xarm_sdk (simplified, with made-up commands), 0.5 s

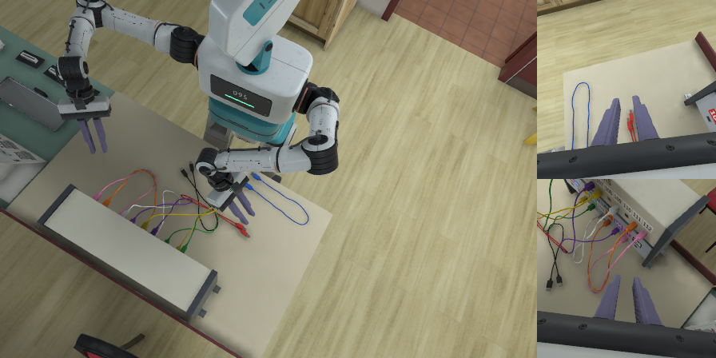R 444 -344 1029, 42 27 -87, 55 -84 0, 24. L 438 171 996, 13 58 -81, 97 -22 0, 24. Base. Camera 760 218 2099, -39 -3 -92, -39 91 13
right.set_servo_cartesian([444.2, -343.9, 1028.9, -179.8, -29.9, 33.0])
right.set_gripper_position(158)
left.set_servo_cartesian([437.9, 170.6, 996.4, 179.9, -36.3, 77.0])
left.set_gripper_position(158)
base.move(0.0, 0.0, 0.0)

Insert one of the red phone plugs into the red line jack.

right.set_servo_cartesian([444.2, -344.0, 1028.8, -179.8, -29.9, 33.0])
left.set_servo_cartesian([437.6, 170.9, 874.2, 179.9, -35.9, 77.0])
base.move(0.0, -0.1, 0.0)
